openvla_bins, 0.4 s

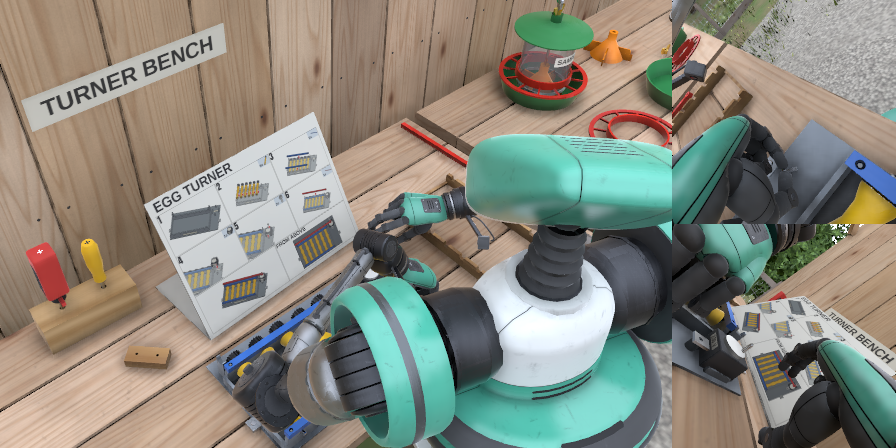R 110 25 1496, -67 46 58, -72 -21 -66, 69, tips 15 5 124, 24 89 126, 6 88 125, -10 41 66, -21 39 60. L 155 173 1402, -9 75 66, -92 19 -34, 0, tips 18 -35 106, 19 -54 109, 7 -43 70, -10 -41 62, -21 -40 56. Base. Camera 1123, 1 -72 -70

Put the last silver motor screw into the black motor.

128 128 128 128 128 128 183 128 128 128 128 128 128 128 128 128 128 128 128 128 128 128 113 108 129 171 93 122 0 128 128 128 128 128 128 128 128 128 128 128 128 128 128 128 128 128 128
